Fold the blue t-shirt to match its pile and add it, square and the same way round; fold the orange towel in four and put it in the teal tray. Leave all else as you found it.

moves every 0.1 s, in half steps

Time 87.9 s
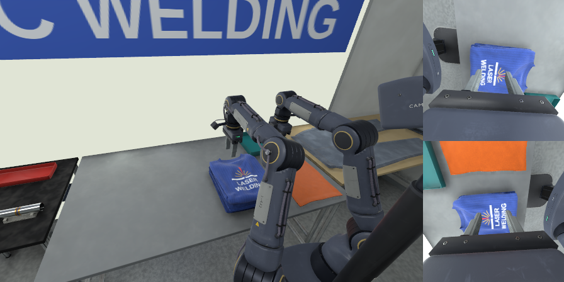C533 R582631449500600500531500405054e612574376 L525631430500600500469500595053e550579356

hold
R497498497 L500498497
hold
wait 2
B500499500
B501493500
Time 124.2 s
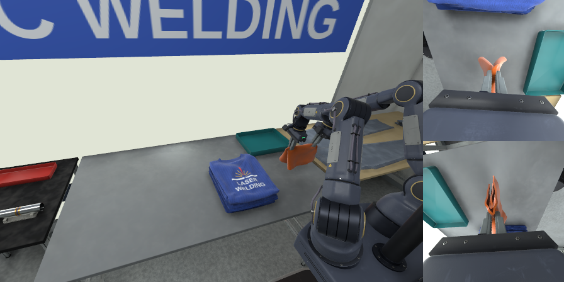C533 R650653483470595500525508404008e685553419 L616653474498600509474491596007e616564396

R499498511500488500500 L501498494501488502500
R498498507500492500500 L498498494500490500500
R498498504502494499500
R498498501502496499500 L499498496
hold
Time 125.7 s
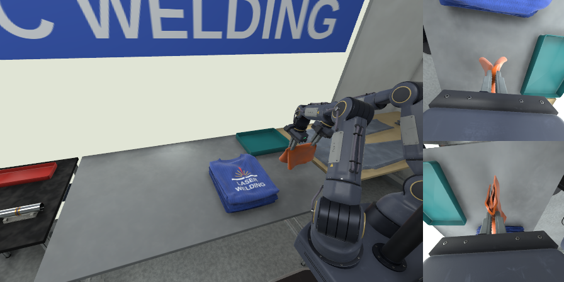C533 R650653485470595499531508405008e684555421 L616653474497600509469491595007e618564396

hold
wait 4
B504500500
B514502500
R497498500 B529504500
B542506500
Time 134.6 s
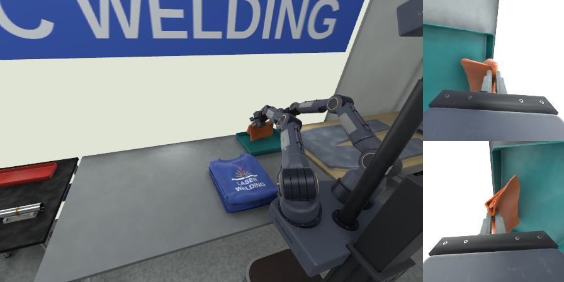C533 R616666578453571552523567429007e665589480 L582666567479574564477433571007e595605453

R497498497
hold
hold
L496496495
R497496497
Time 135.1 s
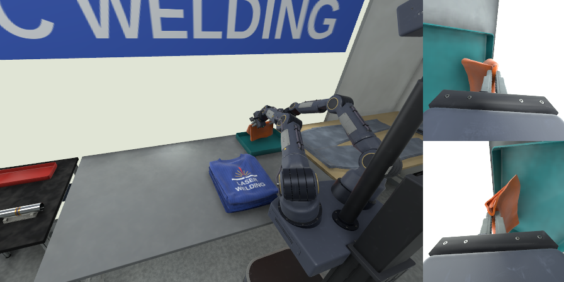C533 R616666578453571552523567429007e665589480 L581666567479574564477433570007e595605453

L497496497
hold
hold
hold
hold
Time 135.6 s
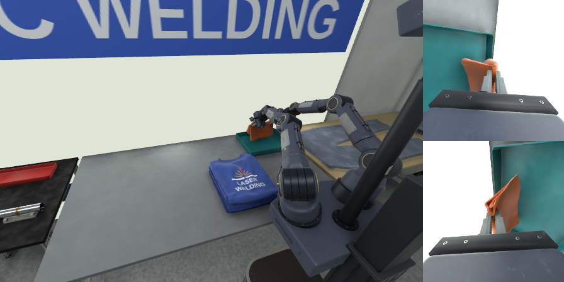C533 R615665578453571552523567429007e665589480 L581666567479574564477433570007e595605453

hold
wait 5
R498500501501500502500 L497500500
R498502504 L495502504503500500500
R496504508504500502500 L493504508504500502500
R494504512507500502500 L493504511507500502500
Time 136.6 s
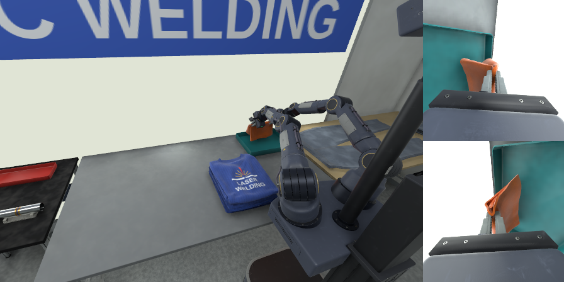C533 R615666579452570552523568430007e665591480 L581666569479574564477432570007e594608453

R494508515507500502500 L493508513507500502500
R494512518508500501500 L491512518508500504500
R492514519511500504500 L491516518511502504500
R494516518512500506500 L493518516513502503500
R497516513511500504500 L496514511513500503500
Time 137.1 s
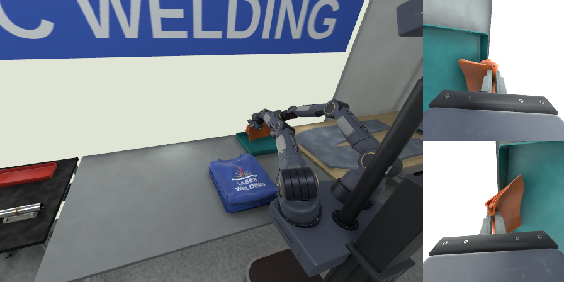C533 R613670584450565557521573435007e666598483 L579670574478568570479427565007e590618455

R498516504510500502500 L497518503510500502500
R501514492 L500514490
R505514481 L505512478500500500500
R507512471499500498500 L508512468497500500500
R511512463496500498500 L510512461497500500500
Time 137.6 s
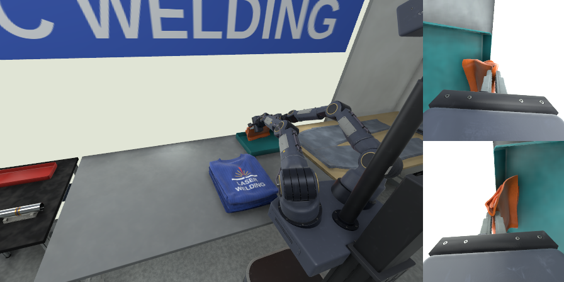C533 R614674583449562560520576438007e670599484 L580674572477566572480425562007e595614454

R511512460496500498500 L510512458497500500500
R511512460496500498500 L512512457496500498500
R510514464496500498500 L508514462496500498500
R509514467497500500500 L508516465496500498500
R509516467496500498500 L509516467494500499500
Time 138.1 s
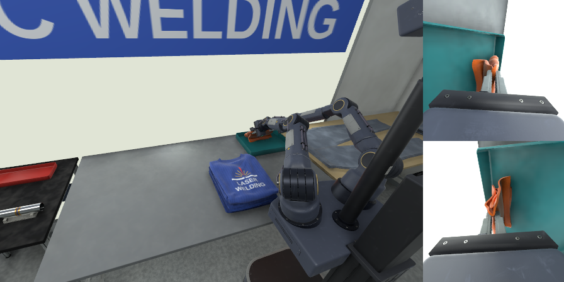C533 R617678574451566557521573435007e676594482 L582679563478568569479427565007e603604450

R509514467496500498500 L508516468494500499500
R509516467496500498500 L506516467494498499500
R509518467494500499500 L508516468496498498500
R509516470494500499500 L508516468496500498500
R509516470496500498500 L508518468493500498500
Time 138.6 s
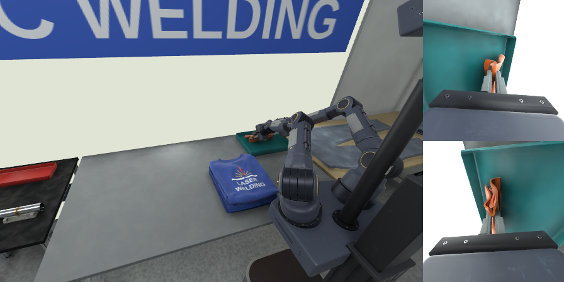C533 R620683566451568554522570432007e680593482 L585683555478572566478430568007e606601448

R509518467495500497500 L508518468
R508518468493500498500 L508518468494500499500
R507518471493500498500 L508518468493500498500
R509520470493500498500 L509518470493500498500
R509520470 L507520471493500498500
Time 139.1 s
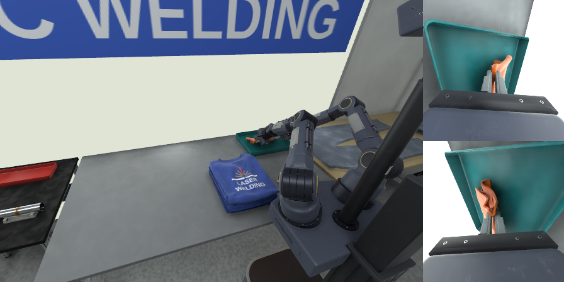C533 R622689558452572550523565428007e682592481 L588689547480576562477435572007e609598447

R509518472495500497500 L506518472495500497500
R506516475493500498500 L504516476496500498500
R502510480 L504514479496500498500
R505512483496500498500 L503512482496500498500
R504508486 L502508486
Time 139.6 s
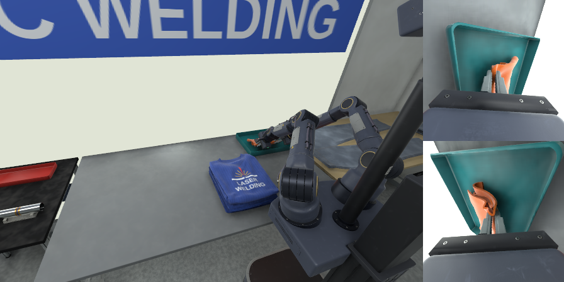C533 R624693553453575548524562426007e684592481 L590694541481578559476438574007e609597446

R501504489 L500504490497500500500
R502502493497500500500 L501502494
L499500496
L499500496
hold
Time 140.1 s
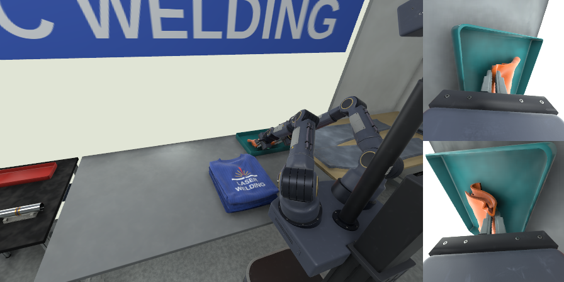C533 R624694551453575546524561425007e684592481 L590695540481579558476439575007e610597446

hold
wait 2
R499494498 L497494500
R497490500502500499500 L498490501
R497484503 L495484504
R497478505 L495478507503500500500e503498497
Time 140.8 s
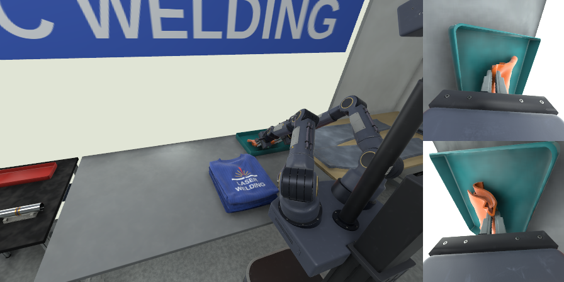C533 R624693552454575547524562425007e683591481 L590693541481579558476439575007e609597446

R494470512503500500500 L494470512
R494464515e483484495 L494464515504500502500
R492460519503500500500e479482494 L491458520
R491458520506500501500e477482493 L491458520504500502500
R490458523 L490458523
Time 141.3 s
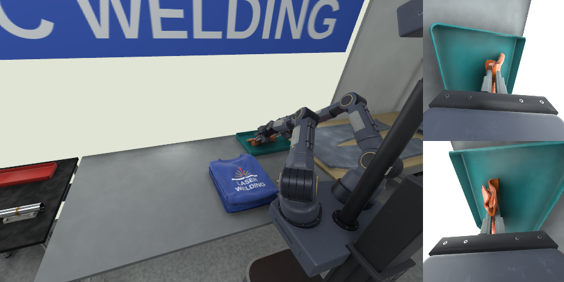C533 R622683557453573550524565428007e680586479 L588683547480577561477436573007e609595446

R490460523503500500500 L492460522504500502500
R492460525506500501500 L490460526506498501500
R492460525506500501500 L490462526506498501500
R490460526507500502500 L489460527507500502500
R489460527507500502500 L489460527507500502500
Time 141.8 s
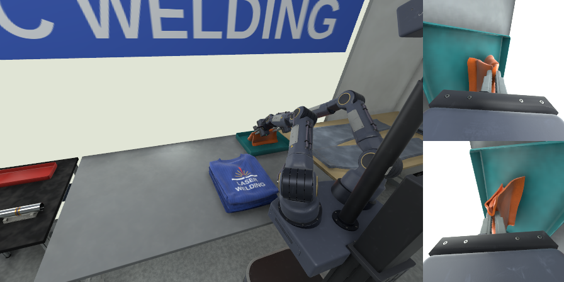C533 R620673565452570553523568430007e675583478 L585673554479573564477432570007e606594446

R490460529508500501500 L490458529508500504500
R487458531510500502500 L488458530510500502500
R488460533510500502500 L487462531510500502500
R486464534510500502500 L485466535510500502500
R486474534510500502500 L488476536510500502500
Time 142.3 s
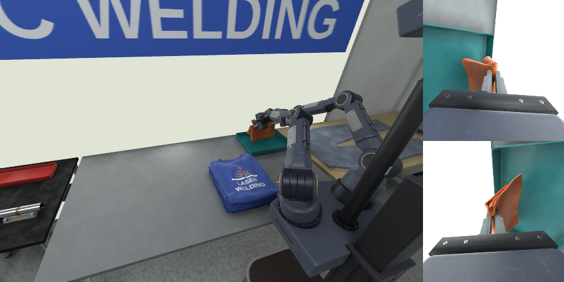C533 R617664574451565558522573435007e672583478 L583664563477568569479427565007e603596448

R486486537508500504500 L486484537510500502500
R487494538508500504500 L486492537510500502500
R486496537510500502500 L485498535510500502500
R488500530510500502500 L488502530508500504500
R490502523507500502500 L490502523507500502500
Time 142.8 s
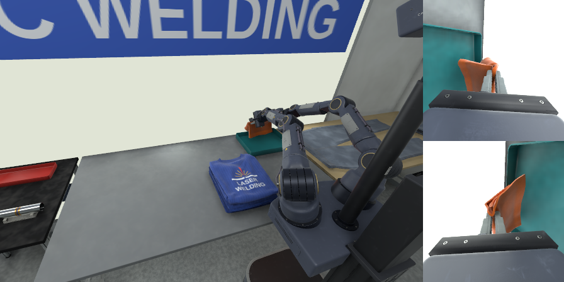C533 R614663583449560562520578440007e670591481 L579663573475563574481422560007e597607452

R494502515506502501500 L494500515506500501500
R496498508 L495500507
R498498501504500502500 L498500501504502502500
R499498498
hold
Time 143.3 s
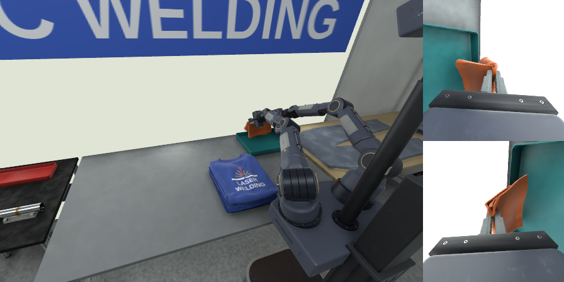C533 R613664585449559563519579442007e669595482 L579664575476561575481421558007e595611453

hold
hold
hold
L497496497500500500500
hold
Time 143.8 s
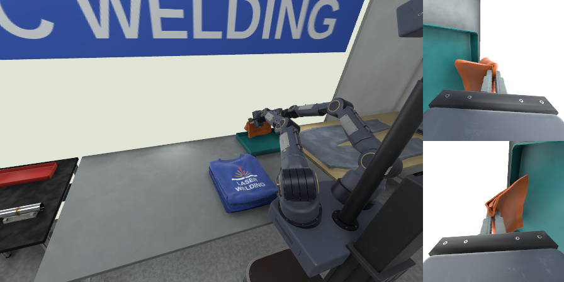C533 R613664585449558563519579442007e669595482 L579664575476561575481421558007e595612453

hold
hold
hold
hold
hold
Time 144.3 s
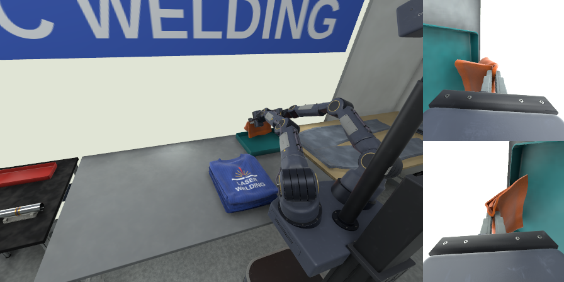C533 R613664585449559563519579442007e669595482 L579664575476561575481421559007e594612454

hold
hold
hold
hold
hold
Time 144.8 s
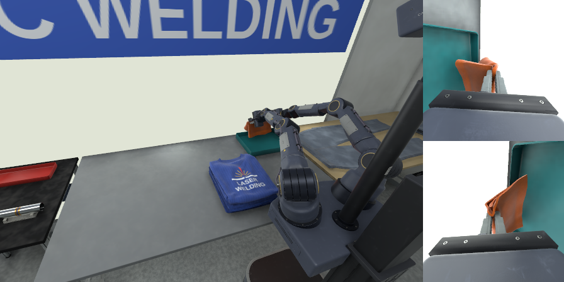C533 R613664585449559563519579442007e669595482 L579664575476561575481421559007e594612454

hold
hold
hold
hold
hold
hold
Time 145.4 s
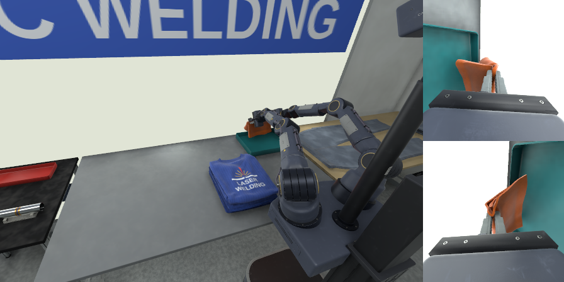C533 R613664585449559563519579442007e669595482 L579664575476561575481421559007e594612454

hold
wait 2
R500500497 L498500494
R500502497500500500500 L498502494
R500506497 L499506496
R499510496500500500500 L498510494500498500500
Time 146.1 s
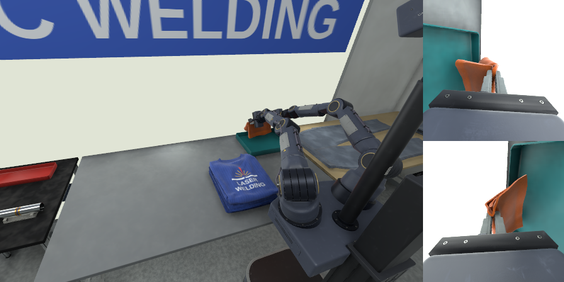C533 R613665585449559563519579442007e669595482 L579665575476562575481421559007e595612454

R501514494499500498500 L498514491499498498500
R501516492 L501516489499500498500
R501514489497500500500 L502516486497500500500
R504512486 L500512484
R505508483499500498500 L503508482499500498500
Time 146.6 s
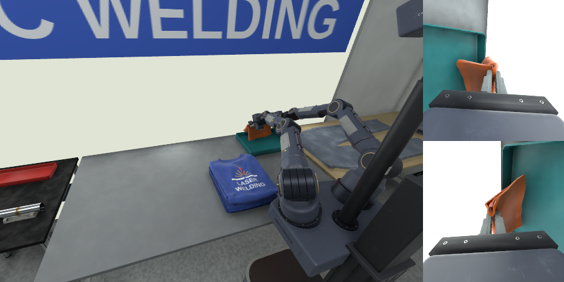C533 R614669584449561561520577440007e670596483 L579669573475563573480423560007e596612453

R505506481499500498500 L504506479499500498500
R505504478 L504502476497500500500
R507504477497500500500 L506506475497500500500
R507506474 L507504474
R507506474497500500500 L506506472497500500500
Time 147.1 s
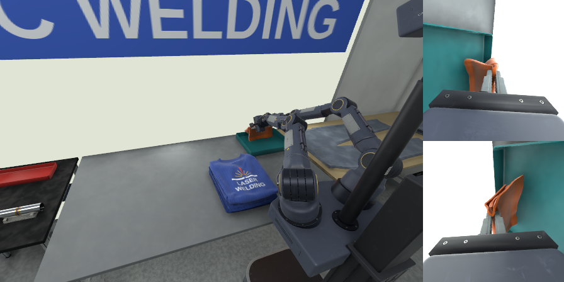C533 R616671578450562560520576438007e673593482 L581671567476565572480424562007e601606451

R507504474497500500500 L506506475496500498500
R507504477496500498500 L504506476496500498500
R505508478 L504506476
R505506478499500498500 L507508477497500500500
R507508477496500498500 L505506478496500498500
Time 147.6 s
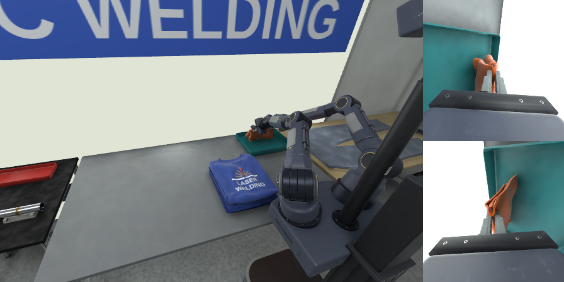C533 R617673573450564558521574436007e676591481 L583674562477567570479426564007e604601449

R505506481 L504504479496500498500
R502504483497500500500 L502506480
R503504485497500500500 L503506485497498500500
R503500487 L501502489
R501500492499500498500 L499500493497500500500
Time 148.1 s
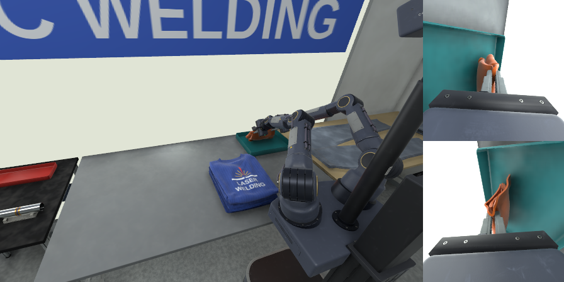C533 R619675569451566557521572434007e678589480 L584675558477569568478428566007e605599448

hold
hold
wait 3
R501500494 L499500493
R502502490497500500500 L501502489
R505506483 L505506483499500498500
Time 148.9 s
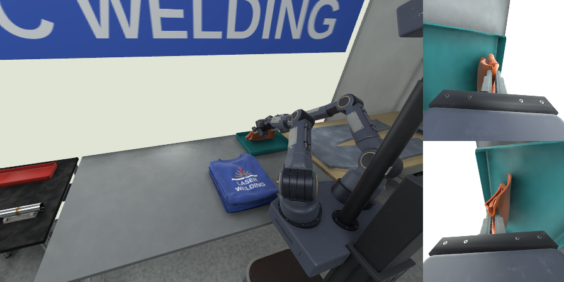C533 R619675568451567556522572434007e678589480 L584676557477570568478428566007e606598448

R505510481496500498500 L505510481
R507514477 L505514478496500498500
R507512477 L507514477
R507512477496500498500 L507512477497500500500
R505512478 L507512477497500500500
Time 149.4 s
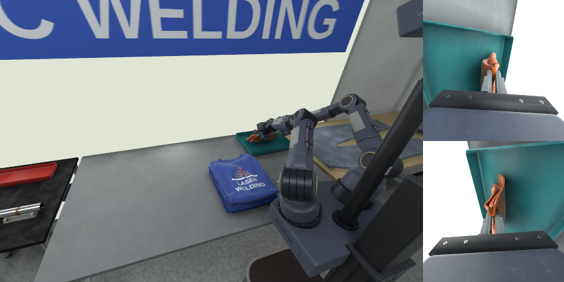C533 R621679563451569554522570432007e681588480 L586679552478571567478430568007e608596446

R505512478496500498500 L505512478496500498500
R505512478 L505512478
R505508481 L505508483
R504506486497500500500 L503506487497500500500
hold
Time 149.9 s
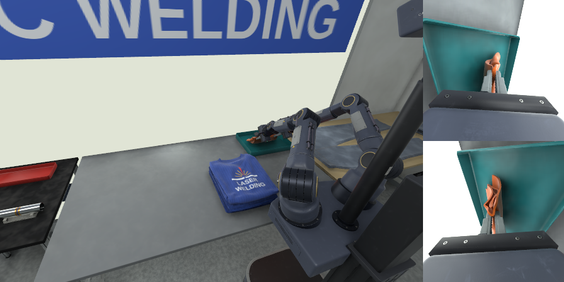C533 R622682559452570553523568430007e683588479 L588682548479573565477432569007e610595445

hold
L497498497
hold
hold
R499502493499500498500 L499502493499500498500
R501506489496500498500 L501506489
